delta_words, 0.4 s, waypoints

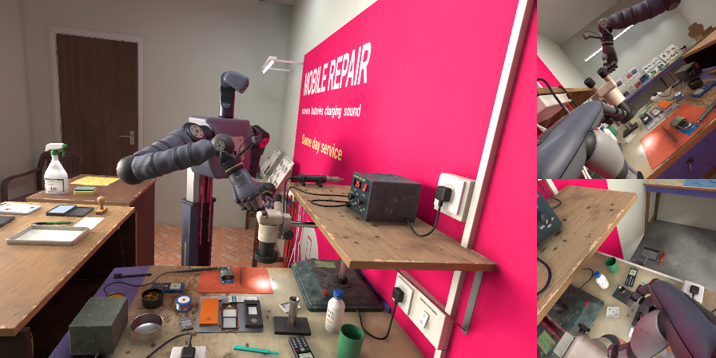R 5 283 901, 47 76 45, 28 36 -89, 44, tips 15 6 125, 15 87 125, 7 44 74, -10 40 66, -22 40 59. L 1 461 1275, -6 79 -61, 7 62 78, 96, tips 15 12 123, 21 -106 124, 4 -106 125, -13 -107 122, -28 -104 102. Base. Camera 630, 2 21 98, 100 -9 0

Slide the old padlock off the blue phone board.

R left 49 down 80 away 22 tipnear 18 ccw 17 tipleft 4t500500500i500500500m500500500r500500500l500500500 L right 0 B500500500
